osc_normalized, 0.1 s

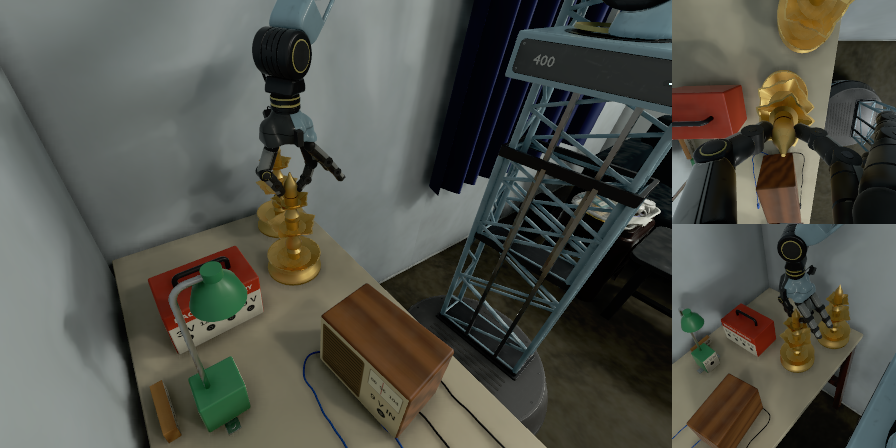R 523 -369 1021, 0 1 -100, -99 12 0, 25, tips 0 -26 175, 30 120 161, 0 22 178, -30 119 161. Camera 862 206 1415, -51 -61 -61, -78 62 4

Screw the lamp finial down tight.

[0.004, 0.000, -0.001, 0.002, 0.000, -0.268, 0.87, 0.000, 0.000, 0.000, 0.000, -0.019, 0.014, 0.000, 0.000, 0.000, 0.000, -0.018, 0.013]
